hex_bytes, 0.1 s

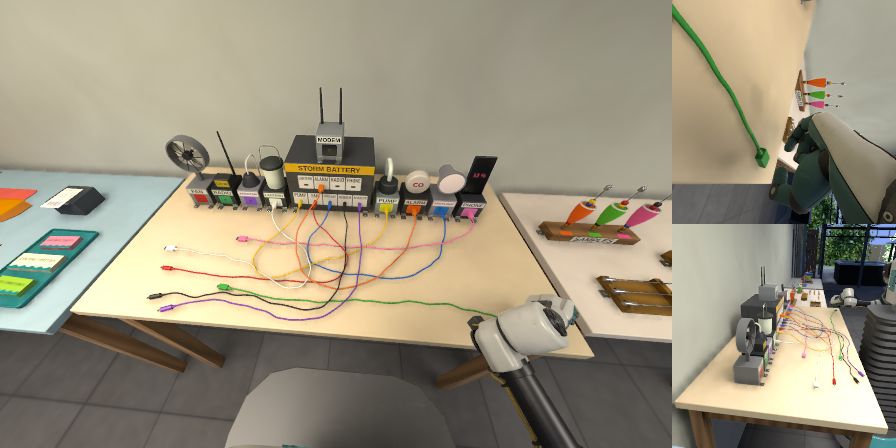R 495 547 169, 66 68 -30, 42 0 91, 12, tips 17 28 107, 17 66 108, 6 43 74, -10 40 66, -21 39 59. Base. Camera 583, 0 74 68, 100 1 0

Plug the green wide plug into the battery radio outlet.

847807846800800800DE6800800800800800800800800800800800800800800800800800800
